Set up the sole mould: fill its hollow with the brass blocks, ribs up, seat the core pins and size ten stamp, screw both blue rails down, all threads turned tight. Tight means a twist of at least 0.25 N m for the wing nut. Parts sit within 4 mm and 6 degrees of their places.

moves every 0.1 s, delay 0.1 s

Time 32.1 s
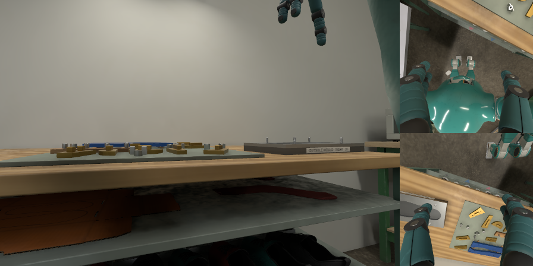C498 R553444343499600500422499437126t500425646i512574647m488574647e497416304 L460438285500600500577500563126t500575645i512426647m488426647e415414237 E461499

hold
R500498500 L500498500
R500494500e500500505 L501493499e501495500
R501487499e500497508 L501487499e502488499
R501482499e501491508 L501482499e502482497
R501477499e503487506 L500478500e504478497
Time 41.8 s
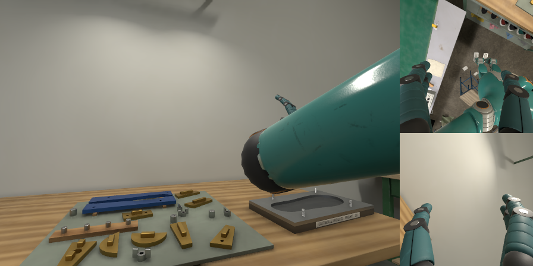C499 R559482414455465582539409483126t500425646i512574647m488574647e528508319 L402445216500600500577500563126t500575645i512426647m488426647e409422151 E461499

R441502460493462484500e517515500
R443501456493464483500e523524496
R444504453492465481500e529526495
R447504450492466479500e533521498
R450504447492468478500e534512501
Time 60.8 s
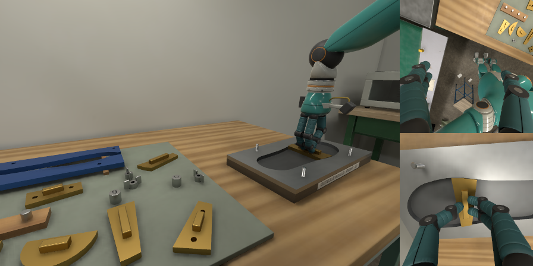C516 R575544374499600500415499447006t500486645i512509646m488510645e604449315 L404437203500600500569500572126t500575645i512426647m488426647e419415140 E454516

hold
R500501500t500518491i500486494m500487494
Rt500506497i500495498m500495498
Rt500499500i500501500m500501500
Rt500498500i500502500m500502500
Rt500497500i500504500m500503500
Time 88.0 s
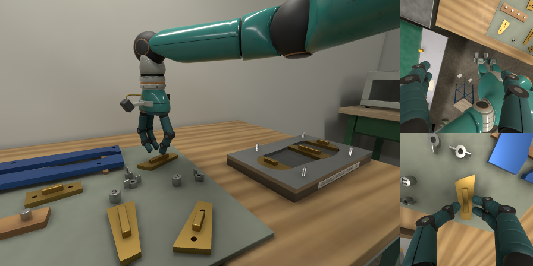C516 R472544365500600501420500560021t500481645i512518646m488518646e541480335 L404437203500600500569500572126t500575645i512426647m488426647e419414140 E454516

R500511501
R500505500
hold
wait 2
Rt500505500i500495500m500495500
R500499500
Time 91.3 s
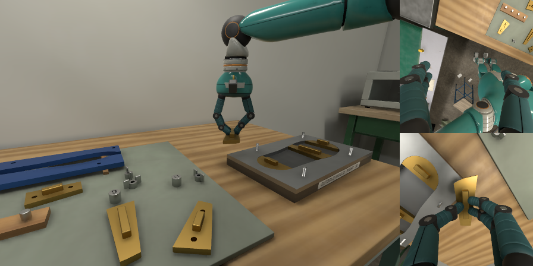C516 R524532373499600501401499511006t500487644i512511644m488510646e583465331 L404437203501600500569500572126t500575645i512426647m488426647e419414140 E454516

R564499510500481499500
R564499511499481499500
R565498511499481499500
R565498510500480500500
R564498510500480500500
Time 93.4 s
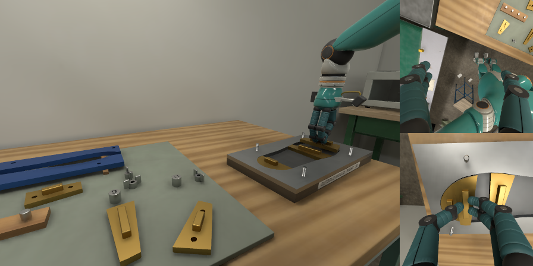C516 R589543384500600500418500443006t500487644i512510644m488510646e603453317 L404437203500600500569500572126t500575645i512426647m488426647e419414140 E454516

R500506500
R500504499
Rt500520490i500484492
hold
hold
R500500499
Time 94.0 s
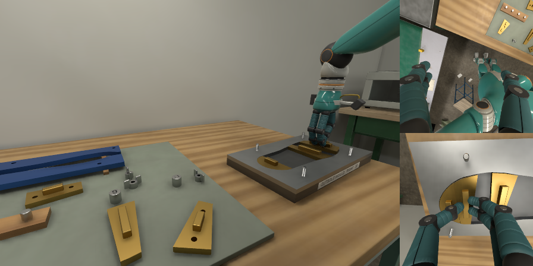C516 R589543384500600501417501444006t500487644i512510644m488510647e603453318 L404437203501600500569500572126t500575645i512426647m488426647e419414140 E454516

R500495499
R500491500500500501500
R500488500
R500491500
hold
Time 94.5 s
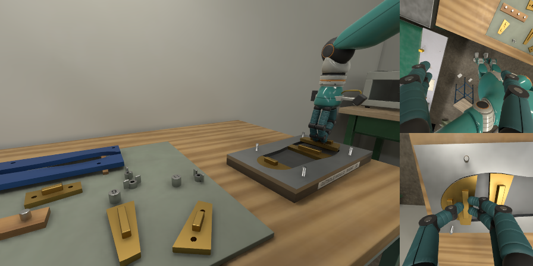C516 R589540384500600500418500443006t500487644i512510644m488510646e604451317 L404437203500600500569500572126t500575645i512426647m488426647e419414140 E454516

hold
hold
hold
R500501500500501501500
R500503500
R500505500500500502500
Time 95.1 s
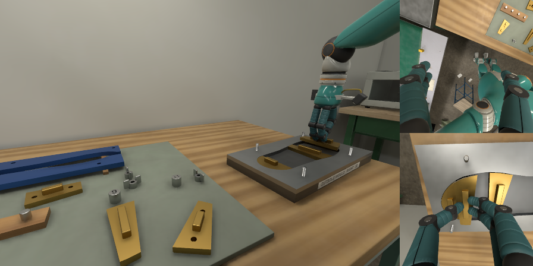C516 R589541384499600500417499444006t500487644i512510644m488510646e604452317 L404437203500600500569500572126t500575645i512426647m488426647e419414140 E454516

R500504500500500502500
R500502501
hold
R499500501
R499500500
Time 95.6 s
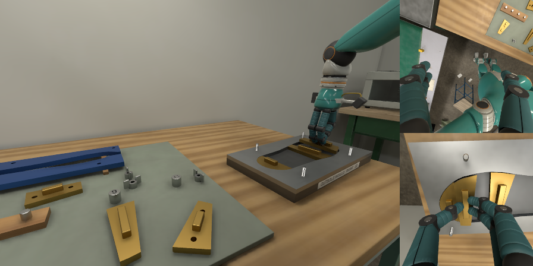C516 R589542384497600500417497444006t500487644i512510644m488510646e604453317 L404437203500600500569500572126t500575645i512426647m488426647e419414140 E454516

R500500499
hold
R501500500
hold
R501499501
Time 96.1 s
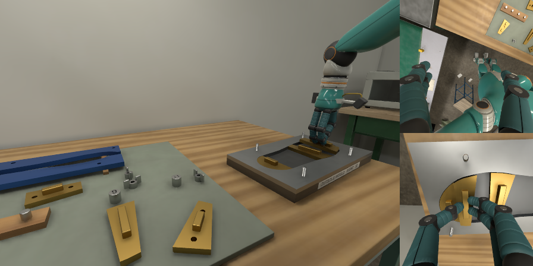C516 R589543384497600500417497444006t500487644i512510644m488509646e604452317 L404437203500600500569500572126t500575645i512426647m488426647e419414140 E454516

hold
R500499502
hold
R499499502
R498499501
hold
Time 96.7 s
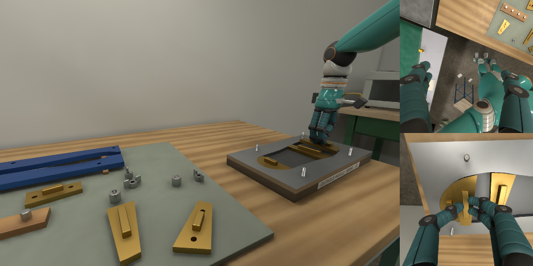C516 R589542384497600500417497444006t500487644i512510644m488510646e604453317 L404437203500600500569500572126t500575645i512426647m488426647e419414140 E454516

R499500500
R500502500
R500504501
R499505501
R499505501
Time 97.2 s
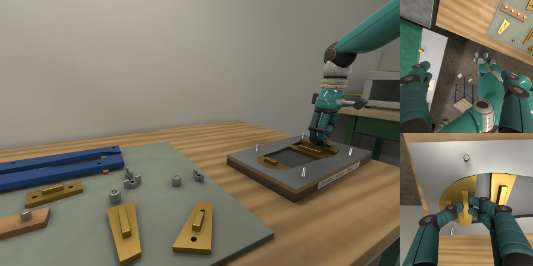C516 R589543384497600500417497444006t500487644i512510644m488509646e604453317 L404437203500600500569500572126t500575645i512426647m488426647e419414140 E454516

R500504501
hold
hold
hold
R499502500t500516493i500488494m500485493
Rt500505498i500496498m500495498
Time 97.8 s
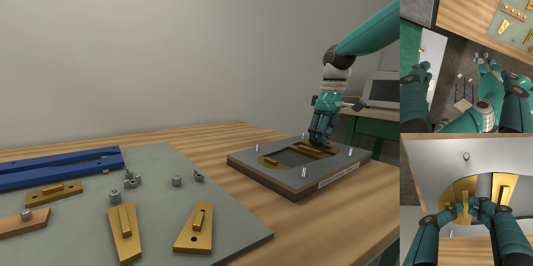C516 R589544384497600500417498444007t500486644i512510644m488510646e603454318 L404437203500600500569500572126t500575645i512426647m488426647e419414140 E454516

Rt500499500i500501500m500501500
Rt500498500i500502500m500502500
Rt500497500i500503500m500503500
Rm500503500
R500502500
Rt500498500i500500501m500503500
R500501499i500499500
R500495499i500499500m500502501
R500487500t500498501m500502501
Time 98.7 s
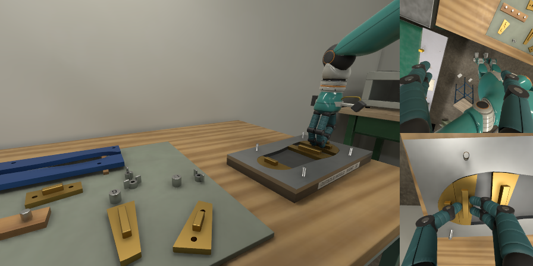C516 R589544384497600500417498444014t500483644i512513645m488514646e603454318 L404437203500600500569500572126t500575645i512426647m488426647e419414140 E454516

R498476499t500500501i500502501m500504501
R496469497500501500500t500499501i500503501
R489472490500503500500i500504502m500503500
R480481483500505500500
R471491476499507500500i500503501
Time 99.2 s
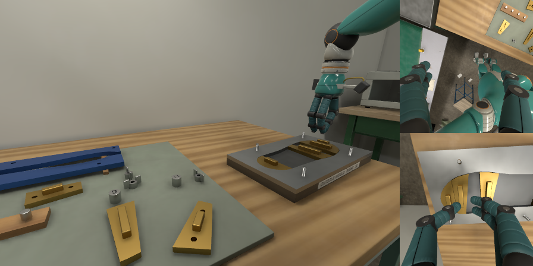C516 R584531380497600501415498448019t500481645i512517646m488518647e605445313 L404437203500600500569500572126t500575645i512426647m488426647e419414140 E454516

R464497471499509500500e505489490
R457500465500511500500
R452500461500512501500
R452501458499513500500
R450501458499513500500t500499500
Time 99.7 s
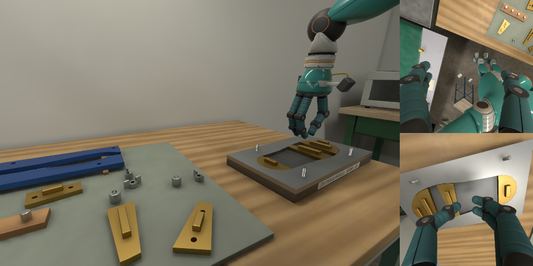C516 R561531361498600501406499466020t500481645i512518647m488518647e606439309 L404437203500600500569500572126t500575645i512426647m488426647e419414140 E454516

R450501458499513500500
R450501459499513501500
R450500459499513501500
R450500459499513500500
R451501458499513500500
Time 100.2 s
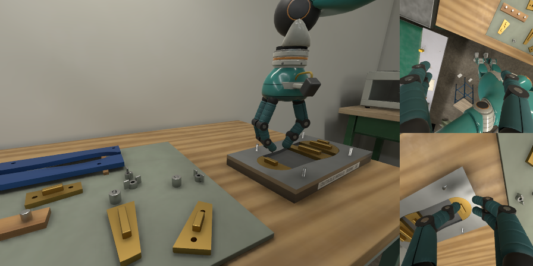C516 R538530340499600501401499486021t500480645i512518647m488518647e604444313 L404437203500600500569500572126t500575645i512426647m488426647e419414140 E454516

R451501458499513500500
R450500458499513500500
R450500459500513500500e455542531
R455501462500512500500
R461502467500510500500
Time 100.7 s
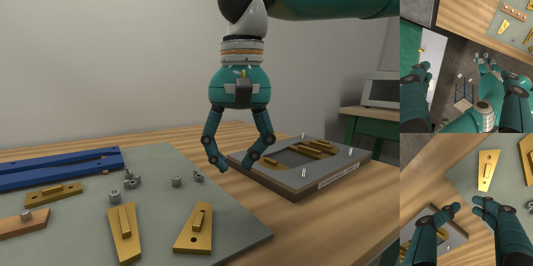C516 R512531318499600501400499509021t500480645i512518647m488518647e589465329 L404437203500600500569500572126t500575645i512426647m488426647e419414139 E454516

R470509473499508500500
R477514480499506500500
R487517489500504500500
R495515496
R499509499
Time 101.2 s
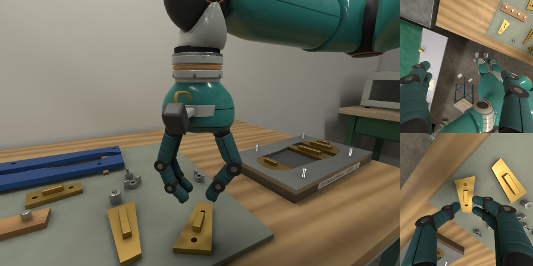C516 R499537307500600501402500521021t500480645i512518647m488518647e569479335 L404437203500600500569500572126t500575645i512426647m488426647e419414140 E454516

hold
R500501500
hold
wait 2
R501505500
R501510500
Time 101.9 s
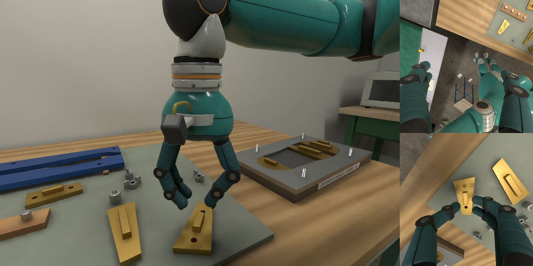C516 R499538307500600501402499520021t500480645i512518647m488518647e569480335 L404437203500600500569500572126t500575645i512426647m488426647e419414139 E454516

R501516500
R500519500
R501516500
R500511500
R500506500
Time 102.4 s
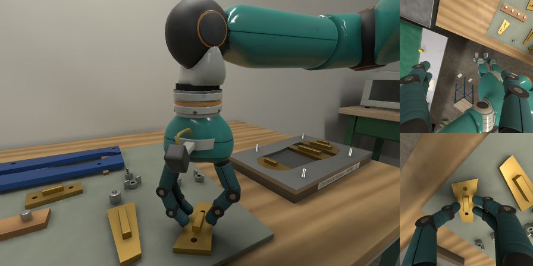C516 R500546307500600501402500520021t500480645i512518647m488518647e569484334 L404437203500600500569500572126t500575645i512426647m488426647e419414139 E454516

hold
hold
R501501499t500504500i500496500m500496500
R501499499
Rt500499500m500495500
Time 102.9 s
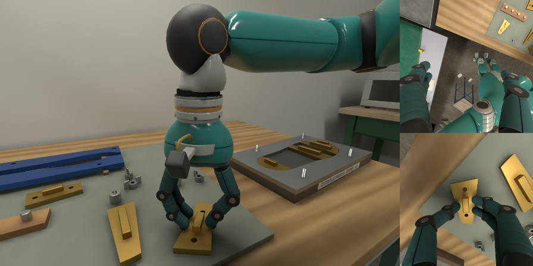C516 R499547307499600501402499521020t500480645i512517646m488517646e570484334 L404438203501600500569500572126t500575645i512426647m488426647e419414140 E454516

Ri500496500m500495500
Ri500496500m500496500
Ri500496500m500498500
R500501500t500501500i500501500
R500503500t500510497i500494498m500492497
Rt500520492i500487494m500485493
Rt500520491i500486494m500485493
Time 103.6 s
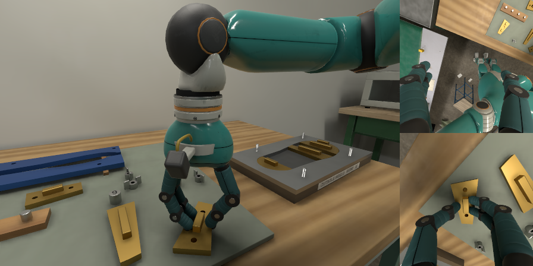C516 R499547307499600501402499520014t500481645i512512646m488511646e569485334 L404437203500600500569500572126t500575645i512426647m488426647e419414140 E454516

Rt500515494i500489495m500488495
Ri500489496m500489496
R500500500t500514494i500488495m500488495
R500494500t500515494m500487495
R500486500t500516493i500487495m500487494
R500473501500501500500t500517492i500486494m500486493
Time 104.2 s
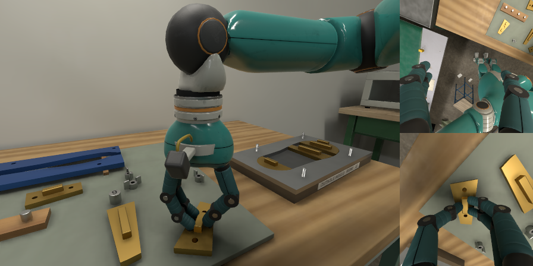C516 R500546307500600501402500521007t500485644i512509645m488509646e569484334 L404437203500600500569500572126t500575645i512426647m488426647e419414140 E454516

R502464502500502500500t500518492m500485493
R509466509500509500500t500519491i500485493m500484493
R517475516500517500500
R527487525500526500500t500520490i500483492m500482492
R534495532500534500500
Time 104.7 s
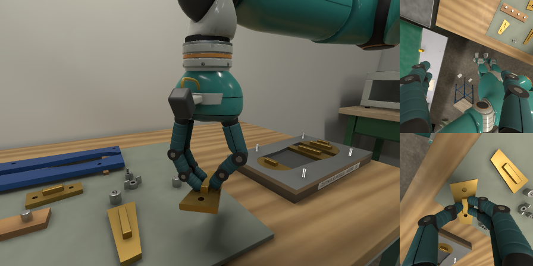C516 R503532310500600501406499533006t500486644i512509646m488509646e575474334 L404437203500600500569500572126t500575645i512426647m488426647e419414139 E454516

R541499539500541500500t500522489i500482492m500481491
R546499543500546500500
R548499545500548500500
R548498545500548500500
R549499545500548500500
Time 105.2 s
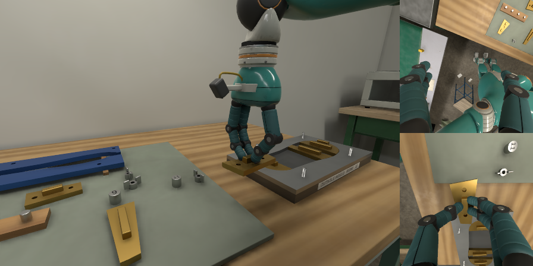C516 R528531334500600500464500593006t500486644i512509646m488508646e600452320 L404437203500600500569500572126t500575645i512426647m488426647e419414139 E454516

R549499545501548500500
R549499545501548500500
R548498544501547500500
R545498542500545500500
R541500538500541499500
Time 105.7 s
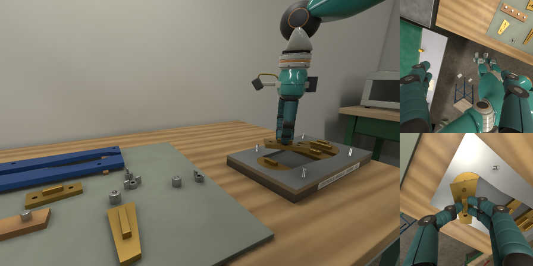C516 R553531358500600500550500587006t500486644i512509646m488508646e604442312 L404437203500600500569500572126t500575645i512426647m488426647e419414139 E454516

R534504530500533499500
R524508522501524500500
R514512513501513500500
R506514505501505499500
R501509501
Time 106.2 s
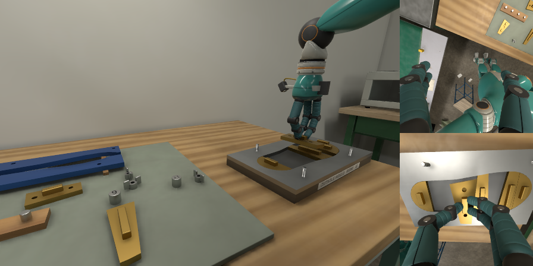C516 R567535371500600499584500555006t500486644i512509646m488508646e604446314 L404437203500600500569500572126t500575645i512426647m488426647e419414139 E454516

R499502500500500500500
hold
hold
hold
R500504500
R501508501
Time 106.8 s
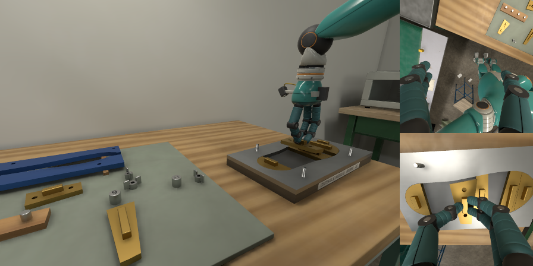C516 R567537371500600500584500554006t500486644i512509646m488508646e604447315 L404437203500600500569500572126t500575645i512426647m488426647e419414139 E454516

R502511501500499500500
R501511500
R500510500
R499507500
R500505500
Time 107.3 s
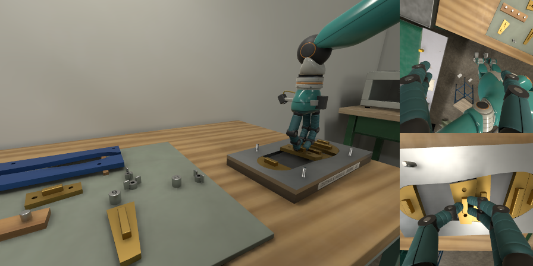C516 R567543371500600500583500555006t500486644i512509646m488508646e604450316 L404437203500600500569500572126t500575645i512426647m488426647e419414139 E454516

R500504500
R500502500
hold
hold
R500501500t500511496i500490496m500490496
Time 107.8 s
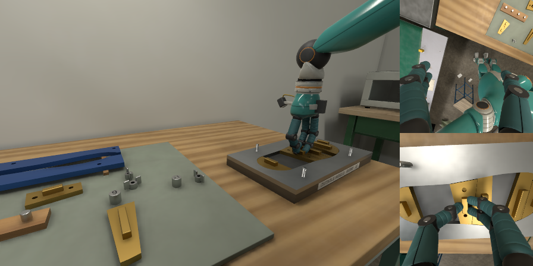C516 R567544371500600500583500555006t500486644i512509646m488508646e604451317 L404437203500600500569500572126t500575645i512426647m488426647e419414140 E454516

Rt500501500i500499500m500499500
Rt500499500i500502500m500502500
Rt500498499i500503500m500503500
Rt500497500i500504500m500504500
Rt500497500i500503500
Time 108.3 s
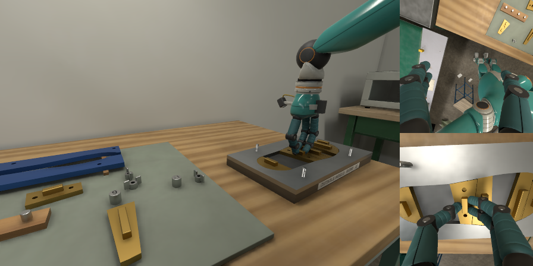C516 R567545371500600500583500555012t500482644i512512646m488511646e604451317 L404438203500600500569500572126t500575645i512426647m488426647e419414140 E454516

Rt500498500i500503500m500503500
Rt500500499m500503500
R500497500
R500490500t500501500m500502500
R499480499500499500500t500502501i500504500m500505500
R497471498500497500500t500500501
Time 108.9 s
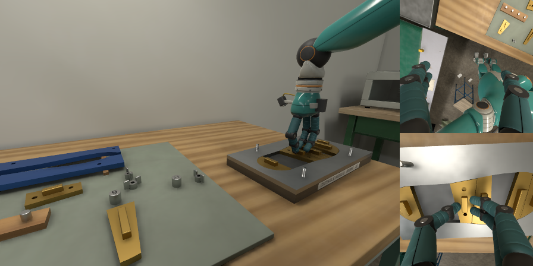C516 R567542371500600500583500555016t500481644i512514646m488515646e604448315 L404437203500600500569500572126t500575645i512426647m488426647e419414139 E454516

R490471494500492500500
R482480488500484500500t500499501
R472490481499474500500t500499501
R463496476499466500500i500501501
R456499471500461500500
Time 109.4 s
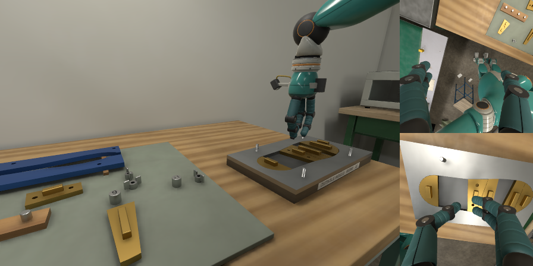C516 R558531365500600500563500578020t500481645i512518646m488519646e604445314 L404437203500600500569500572126t500575645i512426647m488426647e419414140 E454516

R451500468500456500500
R449501466499454500500
R448501466499453500500e486524519
R449500466500453500500
R448500466500453500500
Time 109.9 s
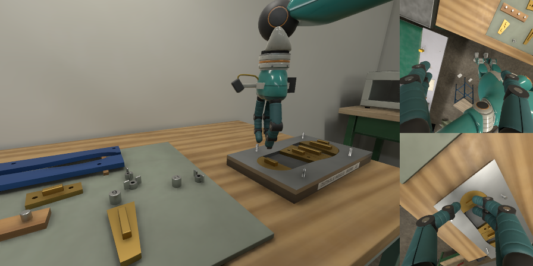C516 R531531347500600500484500599021t500481646i512519647m488519646e598455322 L404437203500600500569500572126t500575645i512426647m488426647e419414140 E454516

R449501465499454500500
R449501466499454500500
R448500466500453500500
R448500466500453500500
R449500465499454500500e445522514
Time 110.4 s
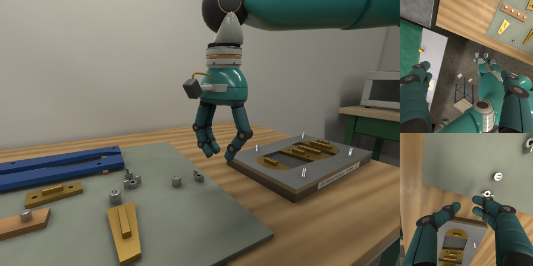C516 R507531330500600501419500558021t500481646i512519647m488519646e582470332 L404437203500600500569500572126t500575645i512426647m488426647e419414140 E454516

R449501465499454500500
R451500467500455500500
R456500470500459500500
R463504475500466500500
R471512481500473500500
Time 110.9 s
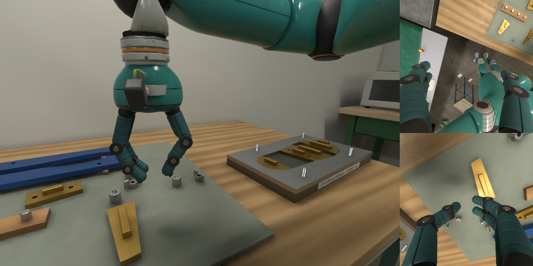C516 R479531311500600500404500473021t500481646i512519647m488519646e547481336 L404437203500600500569500572126t500575645i512426647m488426647e419414140 E454516

R481516487500482500500
R491516494500491501500
R498512498
R500506500
R500502500
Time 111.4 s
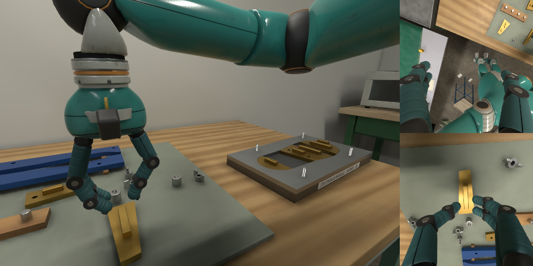C516 R472538306500600500412500452021t500481646i512519647m488519646e541485334 L404437203500600500569500572126t500575645i512426647m488426647e419414140 E454516

hold
hold
hold
R501504500
R501510500
R500516500
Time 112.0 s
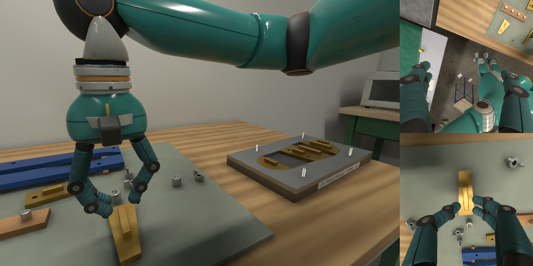C516 R472540306499600500412500452021t500481646i512519647m488519646e542486334 L404437203500600500569500572126t500575645i512426647m488426647e419414140 E454516

R500518501
R501516501
R500511501
R500506500
hold
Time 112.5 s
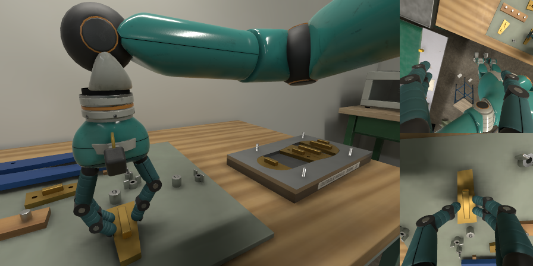C516 R472547307499600500412499452021t500481646i512519647m488518646e542490333 L404437203500600500569500572126t500575645i512426647m488426647e419414140 E454516

Rm500500501
hold
Rt500504500i500495500m500498501
R501500500t500505500i500494500m500497501
R501499500t500505500i500494500m500496501
Rt500500499i500499499m500495500
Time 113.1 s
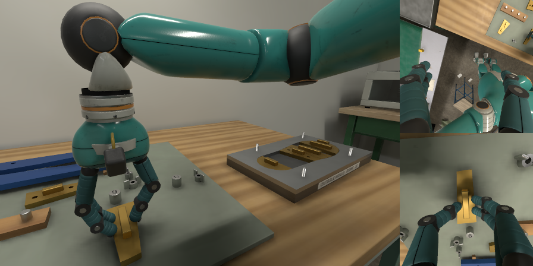C516 R472546306499600500412499452017t500483646i512517648m488516647e542490333 L404437203501600500569500572126t500575645i512426647m488426647e419414140 E454516

Rm500495500
Rm500494500
Ri500498499m500495500
R500502500t500505499i500494498m500496498
R500504500t500515494i500487495m500489494
Rt500523489i500481492m500483491
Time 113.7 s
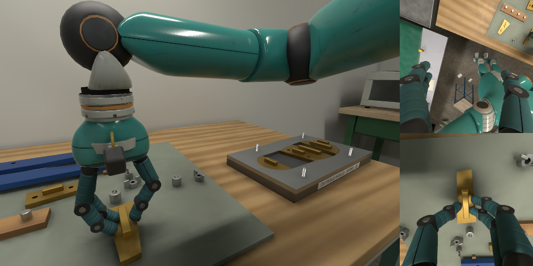C516 R472546306499600500412499452013t500484645i512515646m488511647e542490333 L404437203500600500569500572126t500575645i512426647m488426647e419414140 E454516

Rt500523488i500484493m500481491
Rm500481491
hold
R501501500
R501495500
R500487500
R499473501
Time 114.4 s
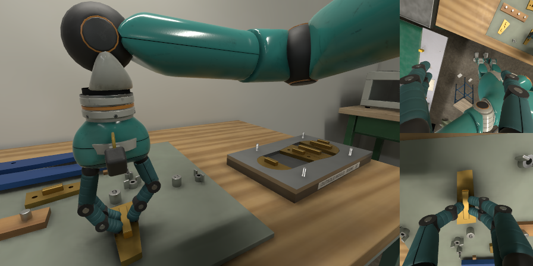C516 R472546306500600500412500452006t500487644i512511645m488510646e542490333 L404437203501600500569500572126t500575645i512426647m488426647e419414140 E454516

R502464502
R509465506
R519475512
R529486520
R537495525
